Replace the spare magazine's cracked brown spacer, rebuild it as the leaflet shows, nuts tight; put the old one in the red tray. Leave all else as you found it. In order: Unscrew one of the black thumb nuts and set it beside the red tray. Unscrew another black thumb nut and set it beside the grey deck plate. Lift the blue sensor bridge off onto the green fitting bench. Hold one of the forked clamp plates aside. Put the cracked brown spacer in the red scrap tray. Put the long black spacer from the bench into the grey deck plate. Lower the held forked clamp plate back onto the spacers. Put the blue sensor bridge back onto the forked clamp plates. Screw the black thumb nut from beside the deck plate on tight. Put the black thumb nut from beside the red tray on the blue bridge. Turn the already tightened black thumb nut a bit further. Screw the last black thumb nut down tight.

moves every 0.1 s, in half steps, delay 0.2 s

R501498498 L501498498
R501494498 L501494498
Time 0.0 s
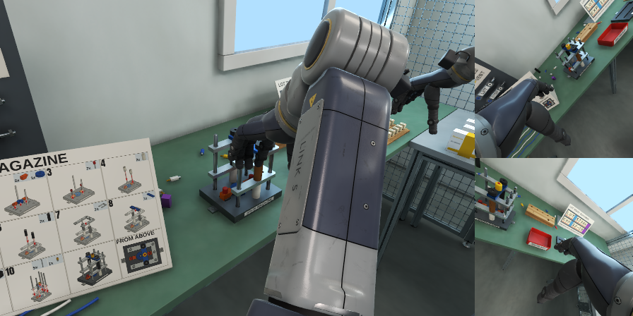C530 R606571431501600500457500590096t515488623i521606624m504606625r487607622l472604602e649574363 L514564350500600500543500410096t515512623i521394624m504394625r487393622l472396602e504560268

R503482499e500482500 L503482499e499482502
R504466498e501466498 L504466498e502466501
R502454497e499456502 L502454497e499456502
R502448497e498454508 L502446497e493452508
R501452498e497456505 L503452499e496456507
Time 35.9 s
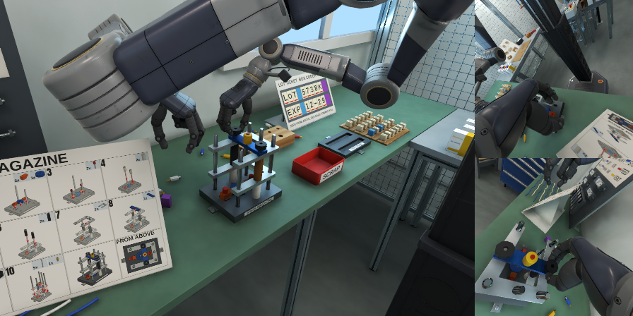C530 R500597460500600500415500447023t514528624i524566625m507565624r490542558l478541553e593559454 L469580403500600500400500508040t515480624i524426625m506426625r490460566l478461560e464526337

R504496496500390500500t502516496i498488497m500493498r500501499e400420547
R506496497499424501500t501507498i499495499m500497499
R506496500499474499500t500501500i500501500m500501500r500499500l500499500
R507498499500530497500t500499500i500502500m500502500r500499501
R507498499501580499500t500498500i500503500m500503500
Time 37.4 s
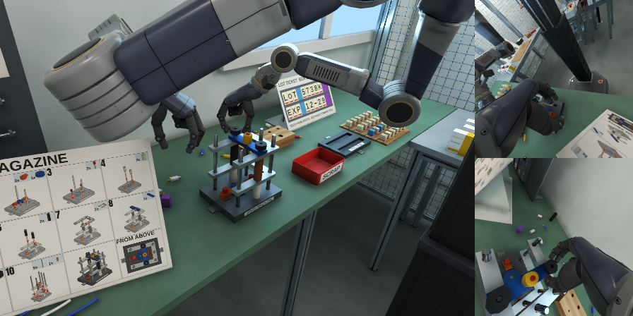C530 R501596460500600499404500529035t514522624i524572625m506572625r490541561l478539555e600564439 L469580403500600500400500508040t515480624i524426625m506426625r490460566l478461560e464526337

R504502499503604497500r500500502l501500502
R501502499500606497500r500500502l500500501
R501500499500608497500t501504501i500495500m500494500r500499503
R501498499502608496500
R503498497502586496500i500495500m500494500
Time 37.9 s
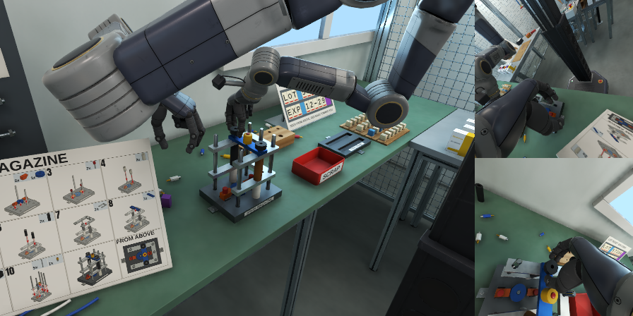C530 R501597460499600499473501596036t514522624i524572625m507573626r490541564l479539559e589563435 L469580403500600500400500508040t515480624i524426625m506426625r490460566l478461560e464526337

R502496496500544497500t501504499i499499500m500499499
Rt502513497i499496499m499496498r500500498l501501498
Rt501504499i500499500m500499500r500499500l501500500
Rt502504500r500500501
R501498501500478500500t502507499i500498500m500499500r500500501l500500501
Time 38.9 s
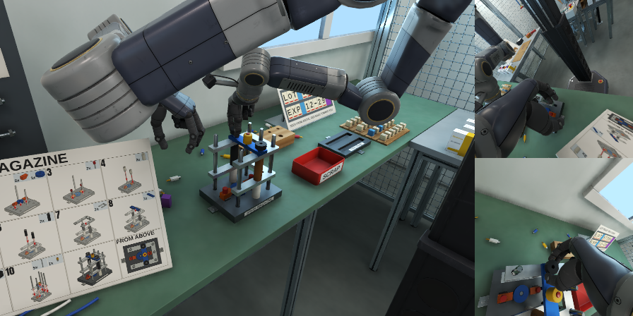C530 R500597459500600499471501596024t516527624i524566625m506565624r490540564l479539557e584562435 L469580403500600500400500508040t515480624i524426625m506426625r490460566l478461560e464526337

R503496500501398501500r500500497l500500498e544504504
R501496501500400503500i500494498r500500497l500500498e528498528
R501496501500400503500e514492552
R503496500500398503500t498509498i500495499r500501497l500501498
R503496500500396503500e482478578
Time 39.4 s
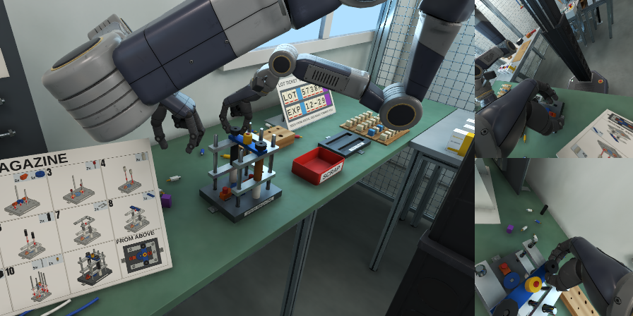C530 R500597459501600499404501529024t515527624i524566625m506566625r490540560l479539554e599565435 L469580403500600500400500508040t515480624i524426625m506426625r490460566l478461560e464526337

R503496500500392503500
R503496500499390501500t499508498r500501499l500501499
R503496500499390501500t499507498i499496499l500501499
R503496500499390501500t499505499m500497499r499501499
R503496500499390501500r499502499
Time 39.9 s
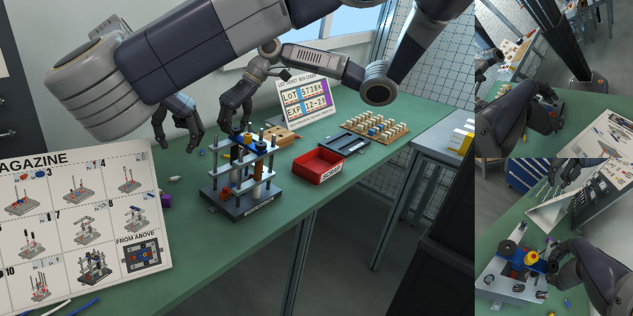C530 R501597460501600501424501435024t514527624i524567626m506566625r490541557l478541552e593558456 L469580403500600500400500508040t515480624i524426625m506426625r490460566l478461560e464526337

R503494500499396501500t499504499i499496499m500498499r500501500e401420543
R503494500497434500500t500502500i500499500m500499500
R503494500497484500500t501500500i500501500m500501500r501499500
R504496499500540500500t500498500i500502500m500502500r500499500
R507498499501584499500t500497500i500503500m500503500
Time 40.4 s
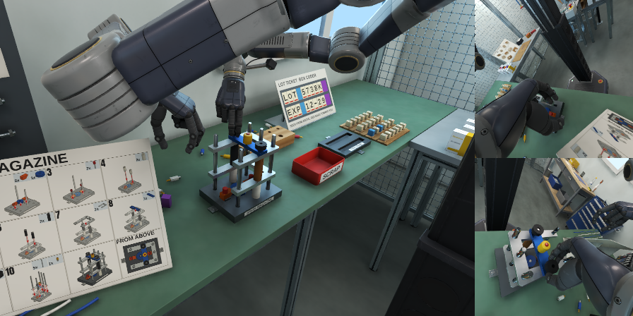C530 R500597460500600500494500400025t514527624i524567626m506567625r490542557l478541551e572541470 L469580403500600500400500508040t515480624i524426625m506426625r490460566l478461560e464526337

R507498499499604499500t500496500i500504500m500505500
R504498499499608499500m500503500
R501498499500608500500i500502500
R499498499500608500500i500501500r500500502l500499501e558548424
R499500499500606500500t501499500r500499504l500499504
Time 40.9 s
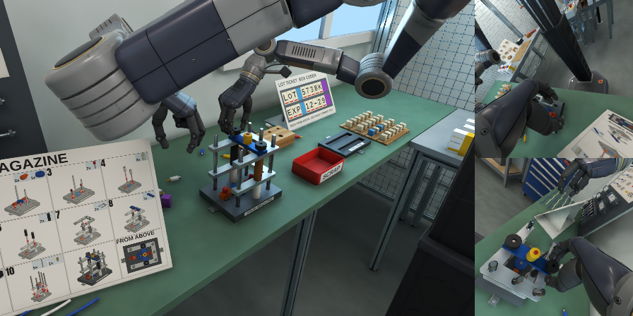C530 R501597460501600499429500430034t514523624i524572626m506572625r490541557l478541551e590554461 L469580403500600500400500508040t515480624i524426625m506426625r490460566l478461560e464526337

R501500499500604497500m500501500r500499503l500499503
R503500497500602497500r500499506l501499505e507520427
R501500499501602499500l501499504e491512436
R504504499501602499500r500500504l501499504e475506458
R503502497500602497500r500500502l500500502e458498484
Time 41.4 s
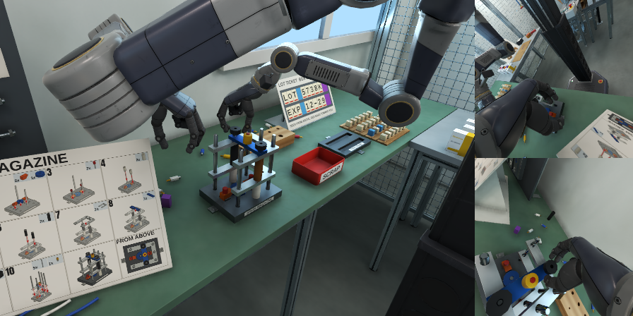C530 R500596460500600499403500524036t515522624i524573626m506572625r490540561l478540555e600564439 L469580403500600500400500508040t515480624i524426625m506426625r490460566l478461560e464526337

R503502497500604497500r500500502l500500502
R501502499502606496500t500501500i500498500l500500501
R501502499502608496500t500505500i500494500m500495500
R500498497502608496500
R502496496500580497500t501500500
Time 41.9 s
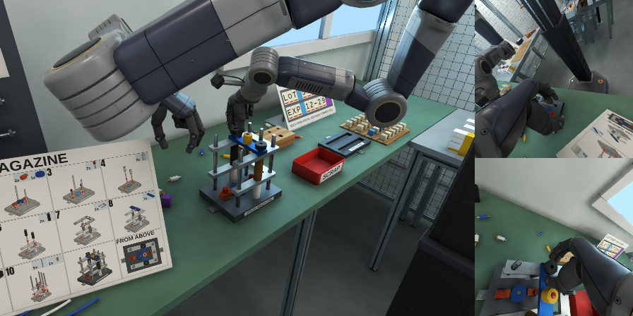C530 R501597460499600499477501597035t515522624i524572626m506573625r490540566l479539560e588563435 L469580403500600500400500508040t515480624i524426625m506426625r490460566l478461560e464526337

R502496496500536497500t502505499i500497499m500499500
Rt503516496i499493498m500495498r500500498l500500498
Rt503527492i498488496m499490496r500500497l501500497
Rt504532488i498486495m499488494
R503498503500470500500t504529489m500491496r500500497l501501497
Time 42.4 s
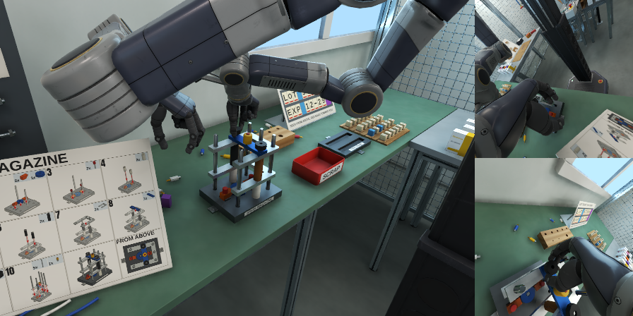C530 R501597459500600500523500597025t514525624i524565625m506566624r490540565l479539559e573558436 L469580403500600500400500508040t515480624i524426625m506426625r490460566l478461560e464526337

R503498503500426500500t504528491i498486496m500491497r500500497
R503498503500398500500t504526491i498487496m500493498l500500498
R503498500500390500500t504523493i498489497m500494498r500500497l500500498
R503498500500392503500t502517495i499492498m500497499l500500498
R503498500500396503500t501512497i499494498m500499500r500500497l500501498e560512489
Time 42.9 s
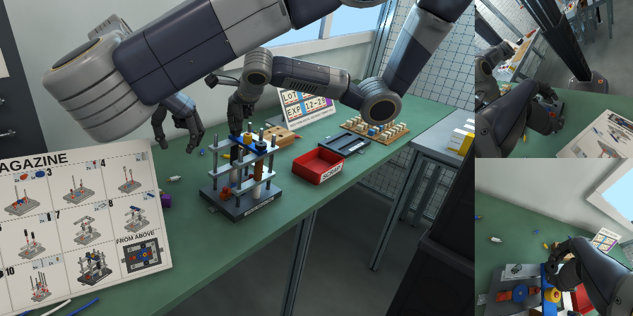C530 R501597459500600499467501594022t515527624i524565625m506564624r491540561l479540555e585562436 L469580403500600500400500508040t515480624i524426625m506426625r490460566l478461560e464526337

R501496499503398503500t499507499i500496499m500501501l500501498e541504509
R501496499503398503500t498504499m500502501r499501498e525496531
R501498499500398503500t498503499i500496499r499502500
R501498499500396503500t499503499i499497499l500500501
R501498499500394503500t500505499i499494499m500499500r500501501
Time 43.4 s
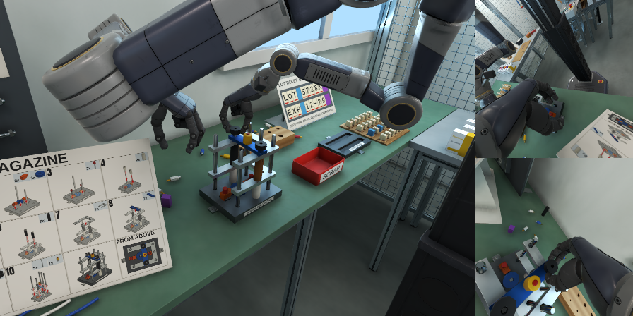C530 R501597460501600500403501526025t515527624i524567625m506566625r490540557l479541552e599565436 L469580403500600500400500508040t515480624i524426625m506426625r490460566l478461560e464526337

R503498497499392501500t500509498i499492498m500497499r500501500
R504496499499390501500t501515497i499490498m500494498r500501499
R504498499499388501500t501515496i499489497l500501499
R504498499499388501500t501513497r500501498l500501498
R504496496499388501500t501509498i499492498m500496499
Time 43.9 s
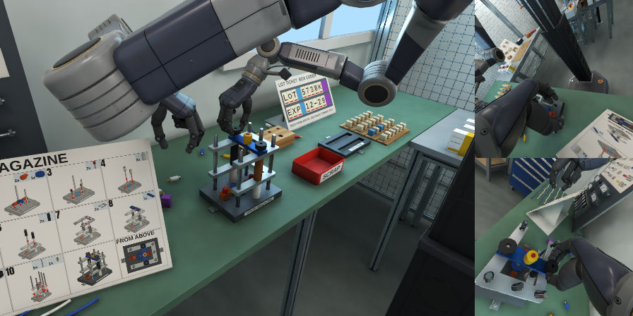C530 R500597460500600500426500432023t514528624i524567626m506566625r490542558l478541553e592558455 L469580403500600500400500508040t515480624i524426625m506426625r490460566l478461560e464526337

R504496496499400501500t501505499i499495499m500498499e408424545
R504496499499444501500t501502500i500499500m500499500r500500501l500500501
R506496500500496500500t501500500i500502500m500501500
R507498499500550500500t500499500i500503500m500503500
R506498500500590500500t500498500i500504500m500504500
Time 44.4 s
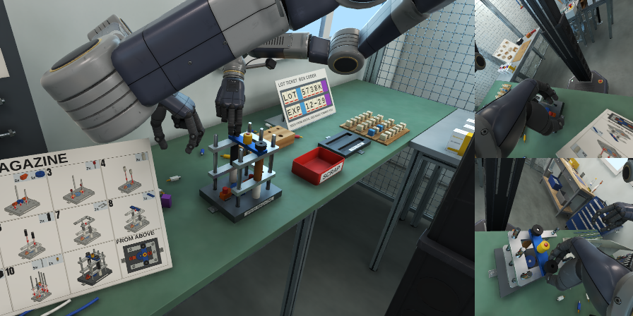C530 R500596460500600499494499400025t514527624i524567626m506566625r490543557l478542552e572541469 L469580403500600500400500508040t515480624i524426625m506426625r490460566l478461560e464527337

R506498500499606499500t501497500i500505500m500505500r500499501l500499501
R503498500499610499500t501496500m500504500r500500502l501498503
R501498499500608500500m500503500r500497504l500499503
R500498500500608500500t501498500m500501500r500498504l501499505
R500498500501606499500i499500500r500498504l501499504
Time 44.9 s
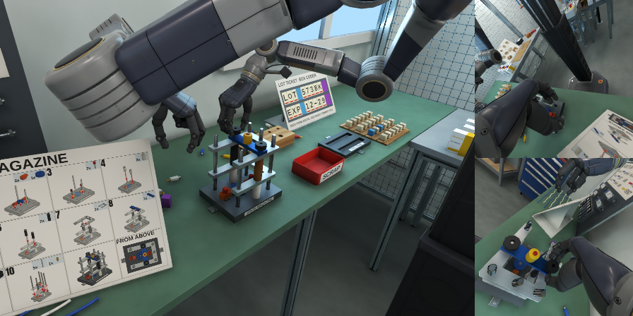C530 R501597460500600499419500441035t514523624i524572626m506572625r490542559l478540554e591556459 L469580403500600500400500508040t515480624i524426625m506426625r490460566l478461560e464527337

R501500499501604499500
R501500499500602500500r500500502e506514435
R501500499501602499500r500500502l500500501e490508447
R504502499500602497500r500500502l500500501e472502466
R503502500500602497500
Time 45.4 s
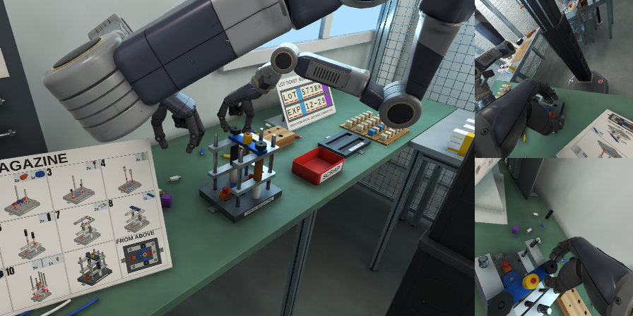C530 R501596460500600498407500536036t515521624i523573626m506573625r490540564l479539558e600564437 L469580403500600500400500508040t515480624i524426625m506426625r490460566l478461560e464526337

R500500500503604497500e434490508
R500500500503608497500t500503500i500497500m500498500
R502500496500608497500t500505500i500494500m500495500
R501498499500606497500t500505500
R502496496500572497500t501500500i500496500m500495500
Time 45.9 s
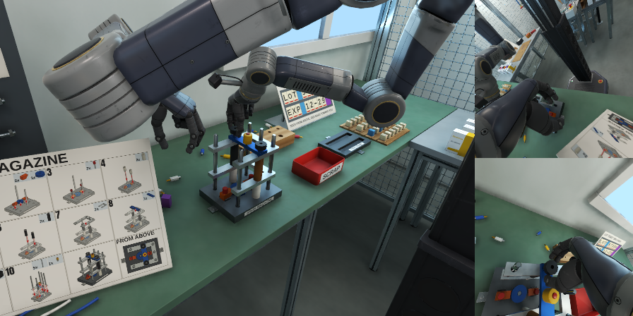C530 R501597460499600499481501598034t515523624i523571626m506572625r490540566l479539559e587563435 L469580403500600500400500508040t515480624i524426625m506426625r490460566l478461560e464526337

R502496496500528497500t502508498i500497499m500498499
Rt503519495i499493498m500494498r500501498l500500498
Ri499493498r500500497l501500497
R504498502500496500500t503521494i499491497m500494498
R503498503500462500500t505531488i498485495m500489495r500500497l501501497
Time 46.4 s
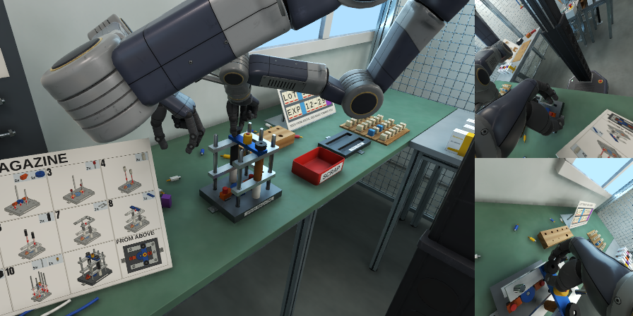C530 R501596459500600499523501597024t514526624i523566625m506565624r490540565l478539558e573558435 L469580403500600500400500508040t515480624i524426625m506426625r490460566l478461560e464526337

R503498503500418500500t506537483i498481493m499486493r500500497
R503498503500396503500t505537483l500500498
R503496503500390503500t505539482i497479492m499485493r500500497l500500498
R501496501501390501500t505537484m500486495l500500498
R501496501503394503500t504534486i497481493m500487495r500501497l500501498e555508496
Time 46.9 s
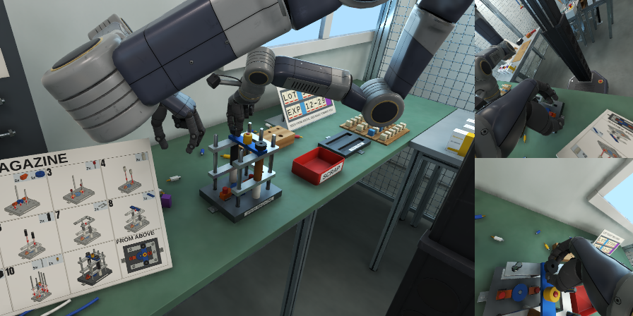C530 R501597459500600498463501593021t515528623i524565625m505564623r490540560l479540555e586563435 L469580403500600500400500508040t515480624i524426625m506426625r490460566l478461560e464526337

R500494500501396504500t503530488i498483494m500490496l500501498e537502518
R500494500501394504500t502527490i499485495m500491496e522494542
R501496499500394503500t502524492i499487496m500493497r499501499l500501499e505488563
R503498500500394503500t502522493l500501499
R503498500500392503500t502520494m500493498r500501499
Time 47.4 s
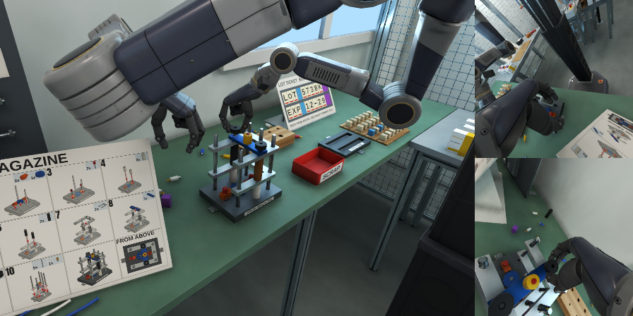C530 R500596460501600499404501529022t514528624i524566625m505564624r490541557l478541552e599564437 L469580403500600500400500508040t515480624i524426625m506426625r490460566l478461560e464526337

R501498499500392503500i498488497r500502499
R503498497499390501500
R503496497499388501500t503522493i497487496m500492497
R503496497499390501500e414426572
R503496497499390501500
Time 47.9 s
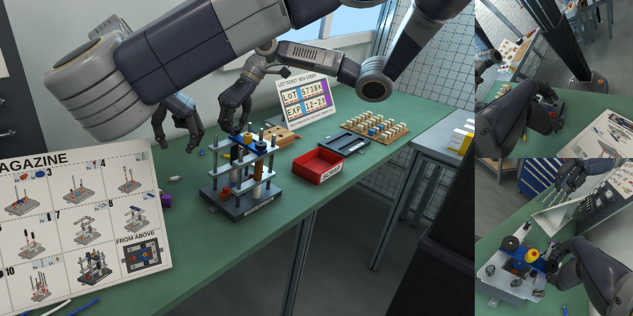C530 R500596460501600500433501426022t514528624i524566625m506565625r490543556l478542551e591556459 L469580403500600500400500508040t515480624i524426625m506426625r490460566l478461560e464526337

R504496499499390501500
R504498499499392501500t504523492i498485495m500490496
R504496499499416501500
R504494499501456501500t504524492
R506494500501482501500
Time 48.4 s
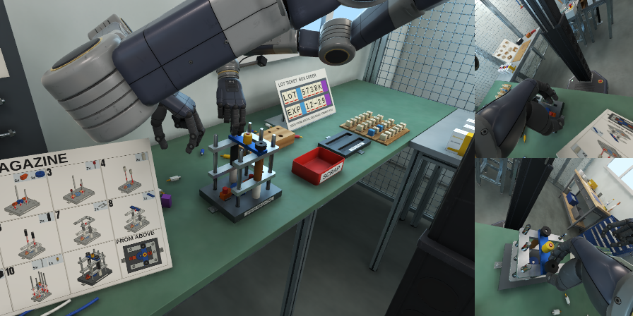C530 R500596460500600499528499404022t514528624i523566625m506565624r490543556l478542551e564536469 L469580403500600500400500508040t515480624i524426625m506426625r490460566l478461560e464526337

R506494500500486500500
R506494500500488500500
R504494499501490499500
R504496499501494499500
hold
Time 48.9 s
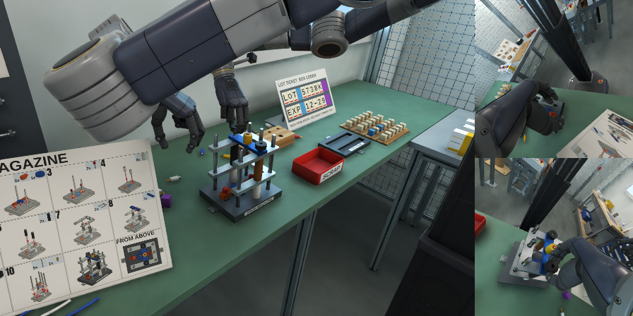C530 R500595460500600499546499411022t513528624i523566625m506565624r490543556l478542551e558531467 L469580403500600500400500508040t515480624i524426625m506426625r490460566l478461560e464527337

Rt504523493i498486496
hold
hold
R506492500500494500500 L512498508500506500500
R506488500500488500500t503522493i499487496m500492497 L525500515500514500500
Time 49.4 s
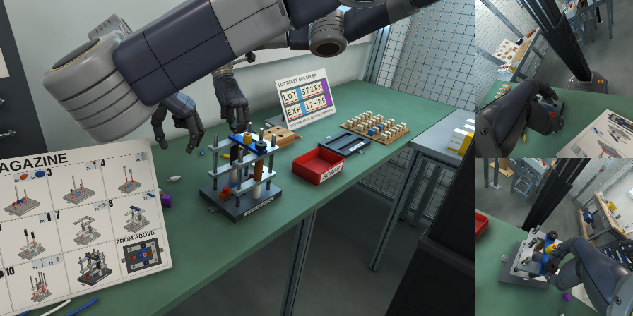C530 R500595460501600500548500412022t514528624i523566625m506564624r490543556l478542551e557530466 L469580403500600500400500508040t515480624i524426625m506426625r490460566l478461560e464527337

R504482499501486501500t503521493m500493497 L537500526500522500500
R506478500500490503500t502520494i499488496 L548500535500530500500
R511466506500502500500e509490519 L553500538500534500500
R519458515500516500500 L555500540500534500500
R538472533500528500500 L556498541501536501500e492482572
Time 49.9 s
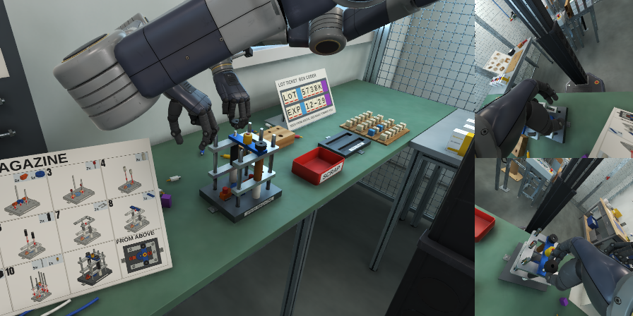C530 R501590460500600500555500416022t514528624i524566625m506564624r490543556l478542551e556529467 L477580410500600500404500527040t515480624i524426625m506426625r490460566l478461560e463527345

R555490550499534499500t503522493i498487496 L556498541501536501500e489466577
R564498556499536499500 L556498541500534500500e497472578
R565498557500536500500 L556500541500534500500e510486580
R565500557500536500500 L555500540500536500500e518492580
R562500557500536500500 L553500538500536500500e523492579
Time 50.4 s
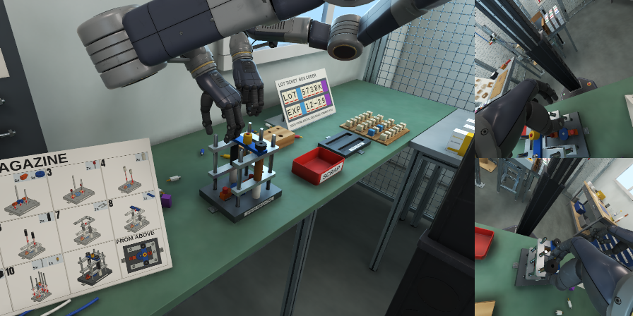C530 R513586471500600500529500404022t514528624i524566625m506564624r490543556l478542551e572534476 L492581421500600500418500558040t515480624i524426625m506426625r490460566l478461560e461522364

R559504554500536500500 L553502538500534500500e528494577
R557512551500536500500 L552508537500534500500e534494574
R551526545500536500500 L550514538501536499500
R545540541501536499500 L549520537501536499500
R539554535501536499500 L545524532501534501500
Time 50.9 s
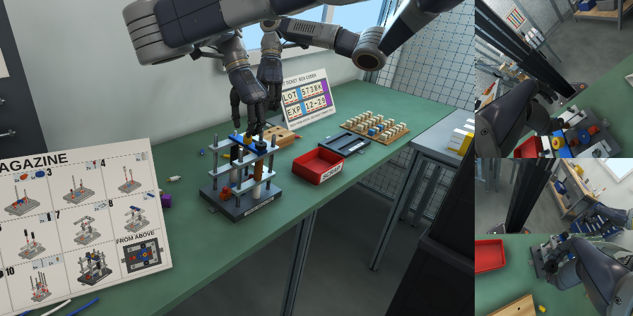C530 R529588487500600500494500400022t514528624i524565625m506564624r490543556l478542551e592541478 L507582433500600499443500582040t515480624i524426625m506426625r490460566l478461560e468520385

R535562530500536500500 L541524528501530501500
R533568527500536500500 L531520520501522499500
R531570526501536499500 L521512511501516499500
R530570527501536499500 L508504503
R530570527500536500500 L501500499
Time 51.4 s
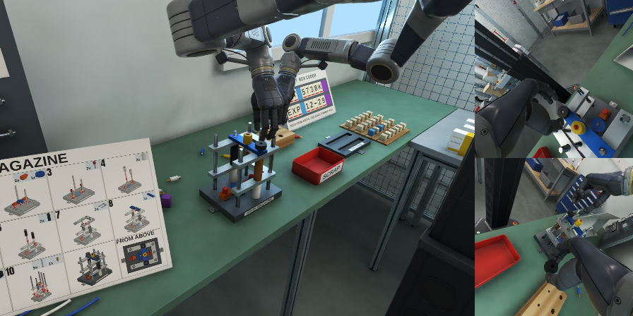C530 R540605497500600499460499408022t514528624i524565625m506564624r490543556l478542551e602547473 L518588441500600500467500594040t515480624i524426625m506426625r490460566l478461560e481520401

R531570526501536501500
R533568527503536500500
R531572526501536499500
R527574524501532499500
R516570515503520500500
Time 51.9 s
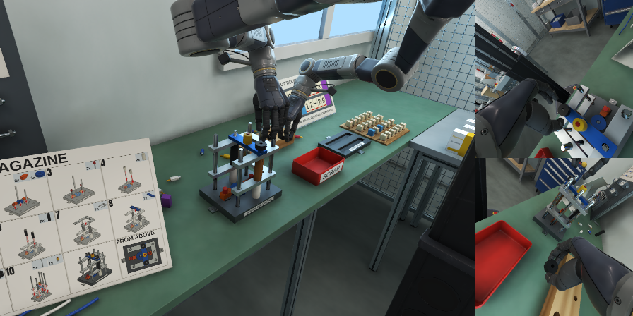C530 R549625505500600499431500428022t514528624i524566625m506564624r490543556l478542551e606551468 L518589442500600500469500595040t515480624i524426625m506426625r490460566l478461560e483520402

R505564506
R501548499
R500528497t502517495i498490497m500494498
R500510497t501506499i499497499m500498499
Rt500499500i500501500m500501500
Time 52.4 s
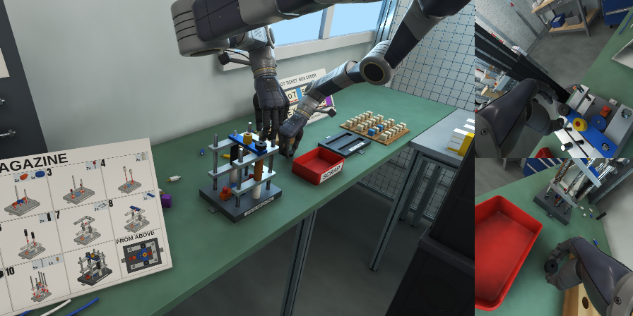C530 R552642508500600500422500437022t514528624i524566625m506564624r490543556l478542551e598548471 L518589442500600500469500595040t515480624i524426625m506426625r490460566l478461560e482520402

R502496496t500498500i500502500m500502500
Rt500497500i500503500m500503500
R502498496500502500500t500496500i500504500m500504500
Rt500491500i500508500m500510501r500498504l500498504
R499496496500500500500t501493500m500508501r500499503l500499503
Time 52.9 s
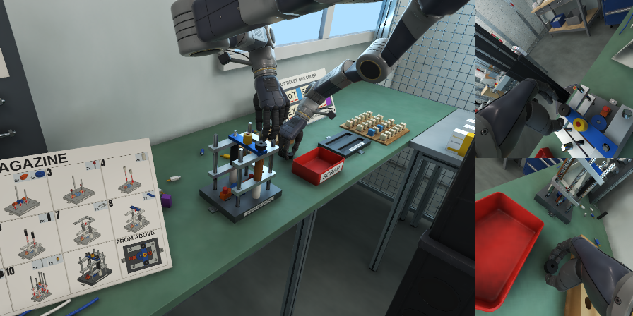C530 R552644508500600500422500437028t514525624i524569625m506567624r490543556l478542551e595547472 L518589442500600500469500595040t515480624i524426625m506426625r490460566l478461560e483520402

Rr500498507l501498506
Rr500500504
Rr500500504l500500503
Rr500500502l500500502 L500500494
Rr500500502l500500502 L498500491
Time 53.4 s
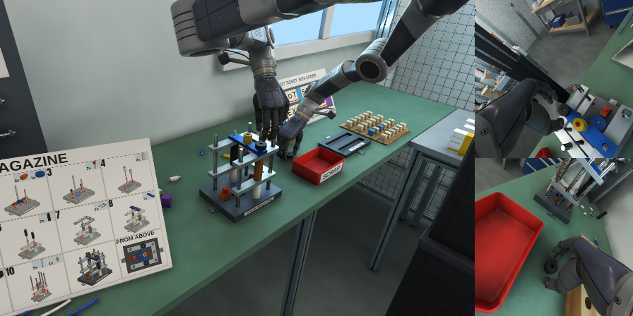C530 R551644508500600500422500437044t515517624i524576625m506576625r490541563l479539557e595547472 L518589442500600500469500595040t515480624i524426625m506426625r490460566l478461560e483520402

hold
Ri499500500r500500502 L497498494
Rr500499501
Rr500499501
R502496496 L500500497t500499500i500501500
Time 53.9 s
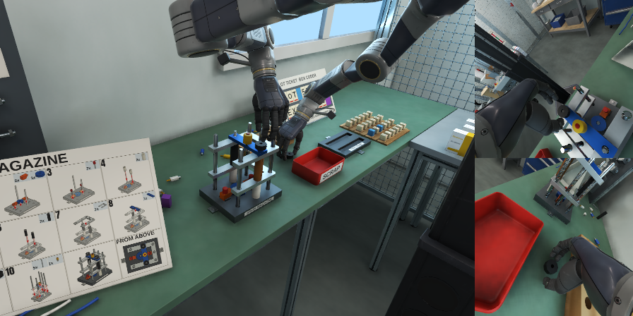C530 R551644508500600500422500437044t515517624i524576625m506576625r490541565l478539559e595547472 L518589441500600500469500595040t515480624i524426625m506426625r490460566l478461560e482520402

R502484496 L500508497
R502466496t500501500i500499500 L500518497e505500506
R500444494e550518484 L500526497
R499426493e552514483 L500532497
R499412490500498500500 L499532496
R498404486500496500500 L499524496t500498500i500502500m500502500
